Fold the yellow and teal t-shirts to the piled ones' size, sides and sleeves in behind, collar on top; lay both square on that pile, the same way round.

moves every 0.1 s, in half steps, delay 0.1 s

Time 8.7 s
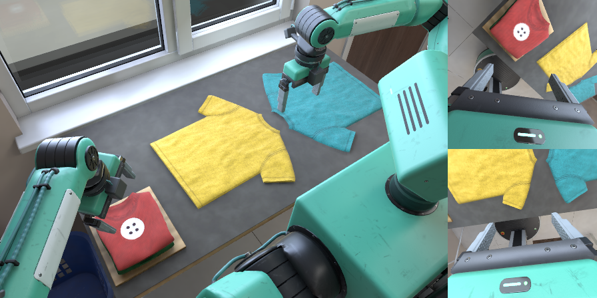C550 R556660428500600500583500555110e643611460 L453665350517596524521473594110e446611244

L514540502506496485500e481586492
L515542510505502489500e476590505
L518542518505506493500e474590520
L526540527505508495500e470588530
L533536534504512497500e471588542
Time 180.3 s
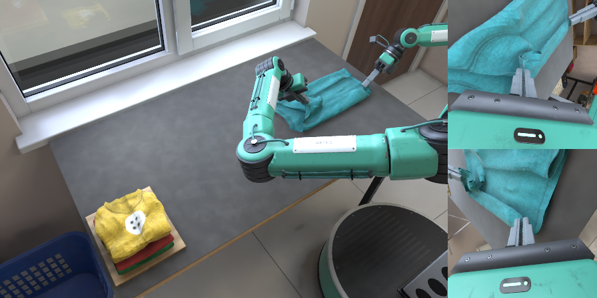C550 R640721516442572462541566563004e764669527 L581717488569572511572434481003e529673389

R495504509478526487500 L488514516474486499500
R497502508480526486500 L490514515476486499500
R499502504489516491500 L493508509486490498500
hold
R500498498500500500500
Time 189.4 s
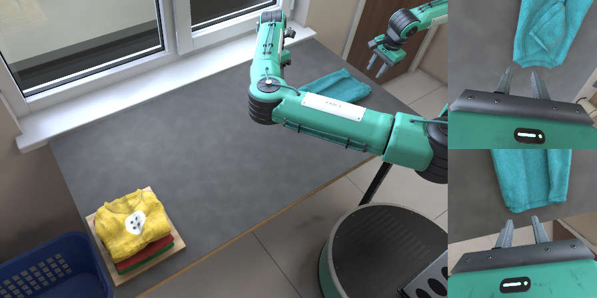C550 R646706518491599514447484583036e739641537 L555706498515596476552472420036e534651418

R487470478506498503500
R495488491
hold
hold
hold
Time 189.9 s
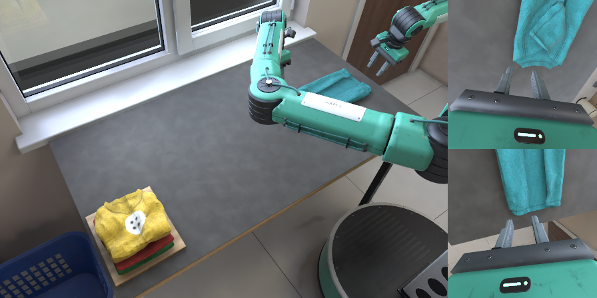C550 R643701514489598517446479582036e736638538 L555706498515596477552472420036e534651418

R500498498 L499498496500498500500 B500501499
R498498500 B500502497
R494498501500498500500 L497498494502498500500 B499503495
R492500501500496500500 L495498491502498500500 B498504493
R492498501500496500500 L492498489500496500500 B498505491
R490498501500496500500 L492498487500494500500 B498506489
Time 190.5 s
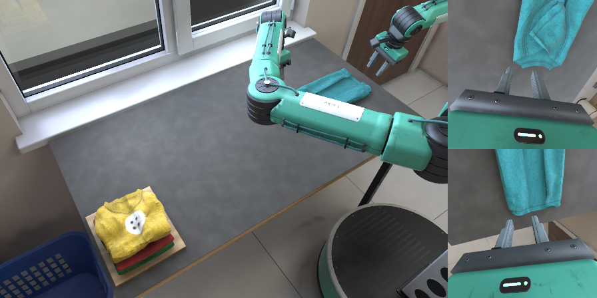C550 R643701514489598517446480582036e736639536 L555706498515596477553473420036e533652417

R486498504500496500500 L490498487500494500500 B498507487
R484500502500494500500 L488498485500494500500 B498508485
R484498502500492500500 L487498481500494500500 B498509483
R482498504500492500500 L487500479500494500500 B497509482
R482498504502492502500 L485498480500492500500 B497510481
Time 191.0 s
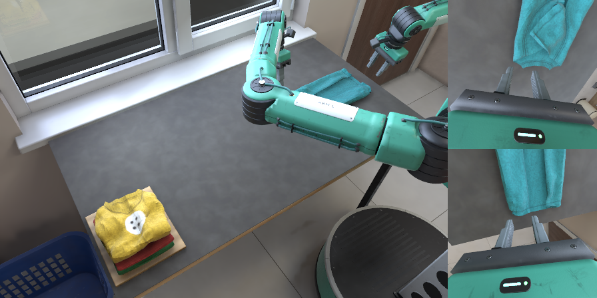C550 R643701514489598517446480582036e738639531 L555706498515596477553472420036e530652418

R482498504502492502500 L485498480500492500500 B497511480
R478498505500492500500 L485498478500492500500 B497512478
R476500505500492500500 L483500478500490500500 B496513477
R476500505500490500500 L481498476500490500500 B496513477
R476498505500490500500 L483496476500492500500 B496513477
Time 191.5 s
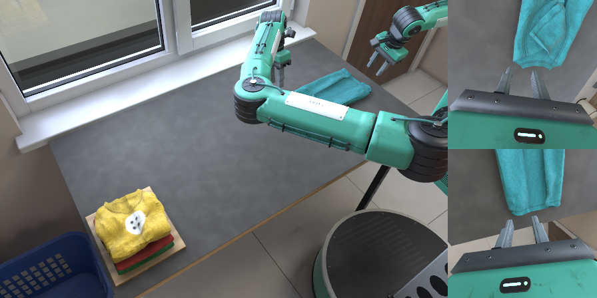C550 R643701514489598517446479582036e740639522 L555706498516596477553472420036e525652419

R476498505500490500500e476494503 L483496476500490500500 B496513476
R479498507500490500500 L483498476500490500500e487498478 B496513476
R476496505500490500500 L481498476500490500500 B496513476
R476498505500492502500 L481496476500490500500 B497513476
R478502505500492502500 L485500476500492500500 B497513476
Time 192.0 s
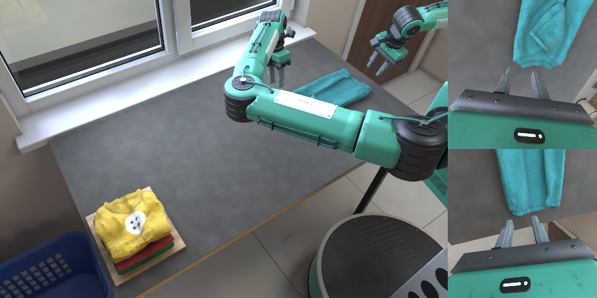C550 R643700514489598517446480582036e741637512 L554706498516596477553472420036e519652420

R479498507500490500500 L483498478500492500500 B496513477
R478498505500490500500 L485498478500490500500 B496512478
R478496505502492500500 L485496478500490500500 B497512478
R480498505500492500500 L487498479500492500500 B497511479
R483500506500492500500 L485500482498494500500 B497511481
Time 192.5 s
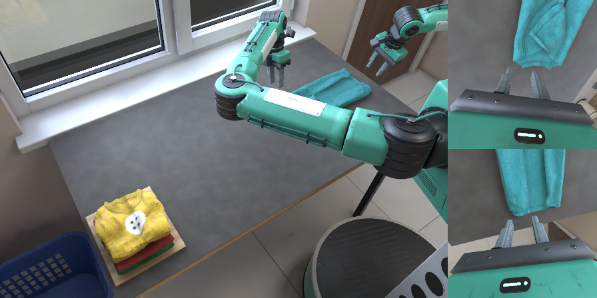C550 R643701514489598517446480582036e741638503 L555706498516596477553473420036e513652422

R484498504500494502500 L487498481498494500500 B497510483
R486498502500494502500 L488496483500494500500 B497509484
R488498502500494500500 L490498485500494502500 B497508485
R490498503500494500500 L494498487500494502500 B498507487
R490498503 L494498489 B499506489
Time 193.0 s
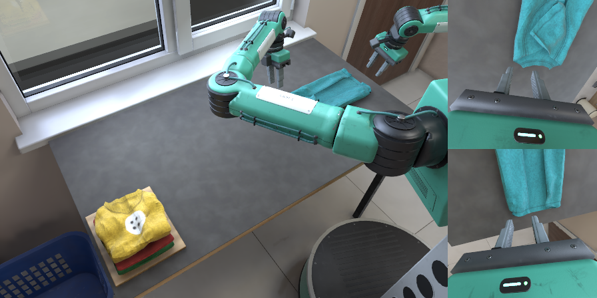C550 R643701514489598517446480582036e741639496 L554706498515596477553472420036e509652424

R492500501500498500500 L493498491500496500500 B499505491
R496500501502498500500 L497496492 B499504493
R498498500 L499496494 B499502495
R500498498500498500500
R502498500 L502498498500498500500
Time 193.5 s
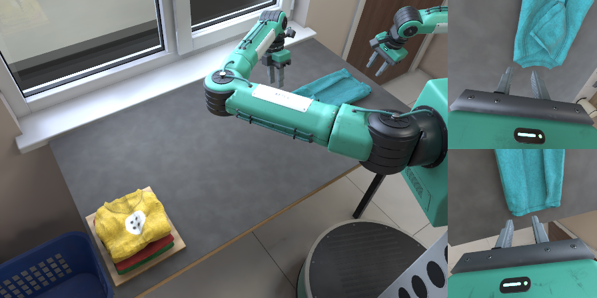C550 R643701514489598518447479582036e741639493 L555706498515596477553472420036e507652426

hold
L500498498
hold
R502498498
hold
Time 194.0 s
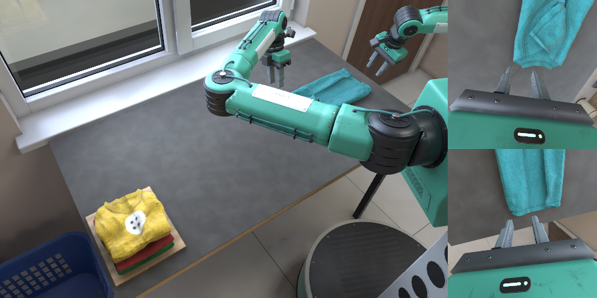C550 R643701514489598517446480582036e741639493 L555706498515596477553472420036e507652425

hold
Re498492500
Re494466499
Re490442497
Re486438498
Re483438496
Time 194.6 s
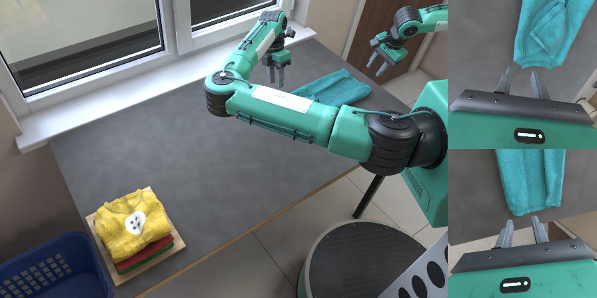C550 R643701514489598517446480582036e740632492 L555706498515596477553472420036e507653425

Re481442494
Re485460494
hold
hold
hold
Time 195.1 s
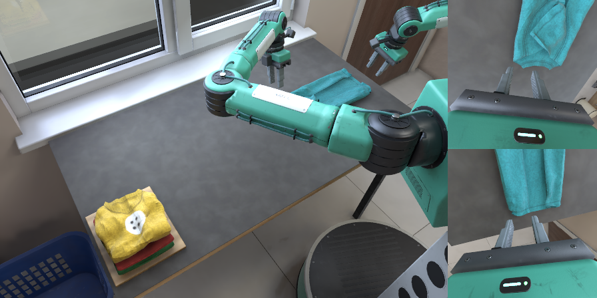C550 R643701514489598517446480582036e737619491 L555706498515596477553472420036e507652426

hold
R475502481 L502500498
R449506462502500502500 L504502497
R437508454 L502504498
R439508453502500502500e441502510 L502504498
R440508455e441502508 L504502499
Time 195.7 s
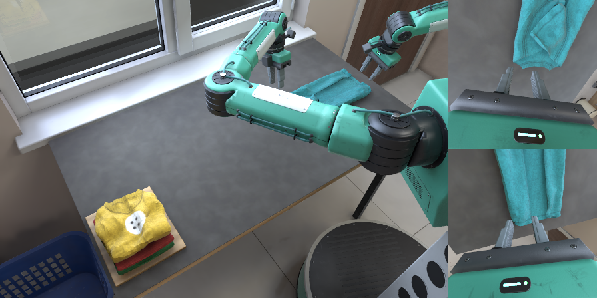C550 R634702508489598518446479582036e729620492 L555707498515596477553472420036e507653425

R440508455502500502500e438504506 L506502499
R440508455e438506504 L504504497
R440506455502500502500e434504501 L504502497
R440508455e433508499 L504502497
R440506455500500502500e439510498 L504502497
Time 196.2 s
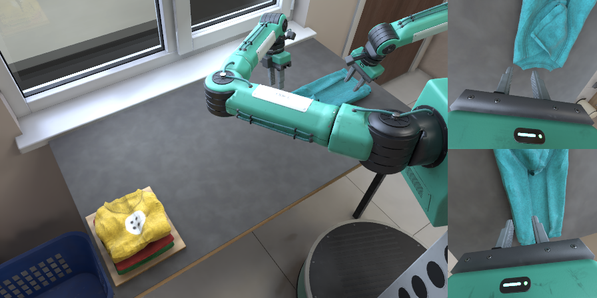C550 R618705496488597520447477581036e712620493 L555708498515596477553472420036e507653426

R442506455500500502500e439510496 L504504499
R442508455502500502500e434510492 L504504499
R440508455502500502500e434512490 L504502497
R440508455502500502500e434514489 L504502497
R440508455502500502500e431514485 L504502497
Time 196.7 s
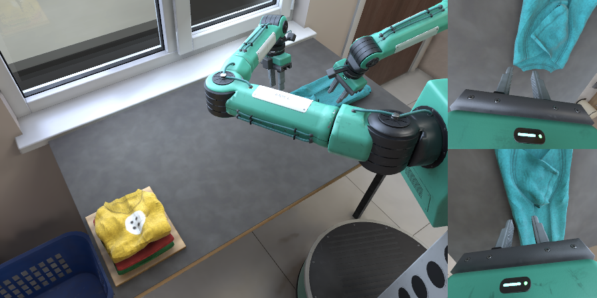C550 R601707484487597521447475581036e694622491 L556710498515596477553472420036e507654426

R440508455e435510482 L504504497
R440506457502500502500 L504502497
R440506457 L504502499
R442508455 L504502499
R446506459501500504500 L504502499
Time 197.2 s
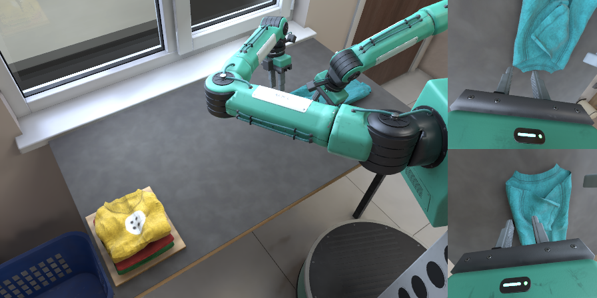C550 R584710473486596523447473581036e676625485 L556711498515596477553472420036e507654426

R466502472
hold
hold
hold
L502498498
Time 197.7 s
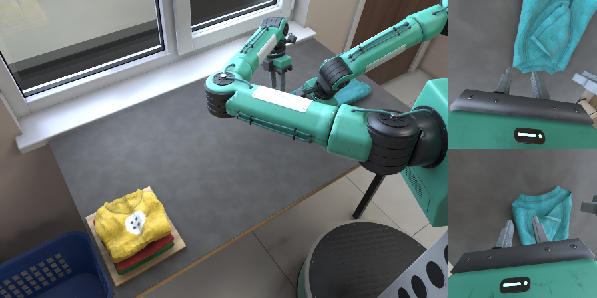C550 R577711467485596523448473581036e668627482 L556711498515596477553472420036e508654426

hold
R502508500 L502506498
R502522502 L504520499
R502532502e490516497 L506532499
R502536502 L506536497
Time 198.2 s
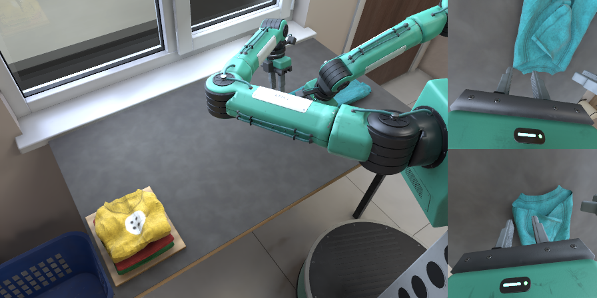C550 R577713467484596523448472581036e668629482 L557714498515596477553472420036e508655426

R504536501502500500500 L504536497
R504534501 L504534499
R504528501 L504528499
R502520500e500526502 L504518499
R502512498e503530504 L502512498
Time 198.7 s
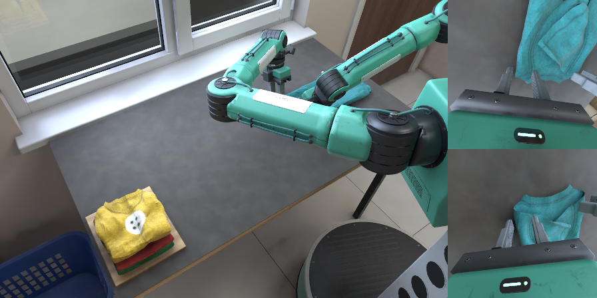C550 R577723468485596523448472581036e667634482 L558723498515596476553472420036e509659427

R502508498e503534504 L502510498
R502508500e504528503 L502508498e502500502
R502510500 L502510498
R502508500 L502506500
R502504498 L502504498
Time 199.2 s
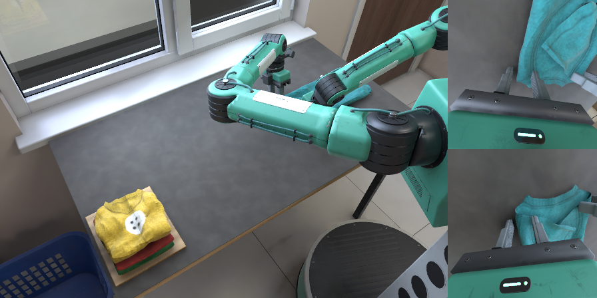C550 R577726468485596523448472580036e668640483 L558727498515596477553472420036e509660427

L502504498500502500500
hold
hold
hold
R502504498500500500496 L502504498500500500495
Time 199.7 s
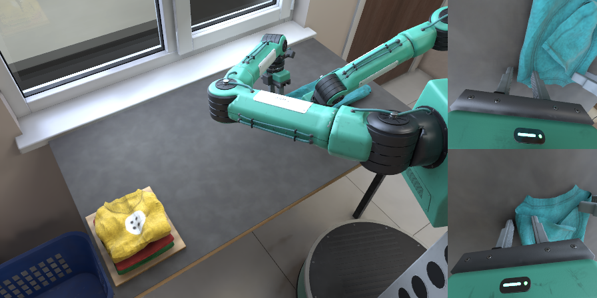C550 R577726468485596523448472580035e667640483 L558727498515596477553473420036e509660427

hold
R500504500 L504504497
R500504500500500502495 L504504497498500500496
R500506500
R500504500500500502495 L502504498500500498495
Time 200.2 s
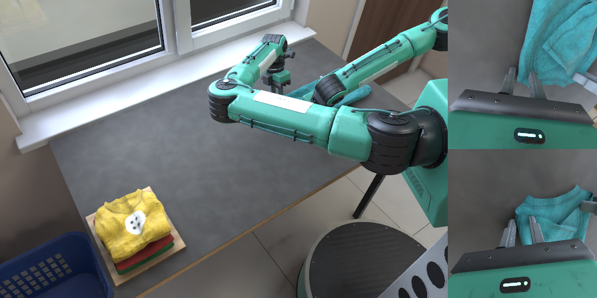C550 R577726468485596523447472580026e667640483 L558727498514596477553473420027e509660427

hold
R500504502 L501504496
hold
R500504502500500500497
R500504502500500500509
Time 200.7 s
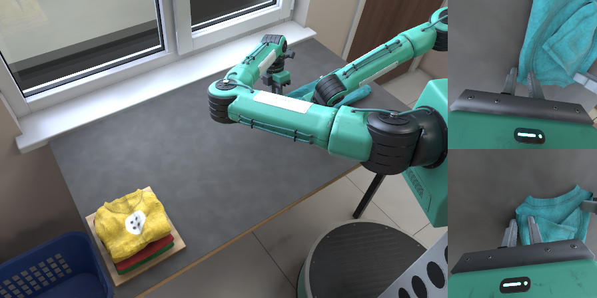C550 R577727468485596523447473581018e668640483 L558727498515596478553473419021e509660427

R500504500500500502497 L502504498498500500496
R500504500
L504504497
hold
R500504500502500500496 L503504496500500500494
hold
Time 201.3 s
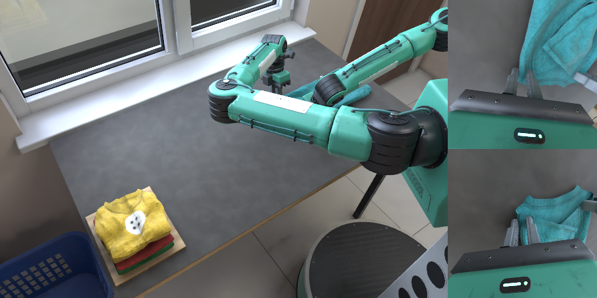C550 R577727468485596523447473581016e668641483 L558727498515596477553473420017e509660427

R500504500 L502504498
hold
R500504500500500502494 L502504498500500500495
R500506500500500502494 L504506497500500500495
hold
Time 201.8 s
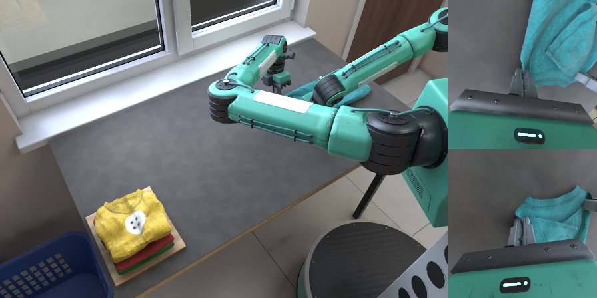C550 R577727468485596523447472580005e667641483 L558728498515596477553473420005e509661427

hold
hold
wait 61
R506492503503506506500 L508492499494494497500
R511480507507514509500 L512480502487486496500
R513472508508518513500 L517470506484482498500
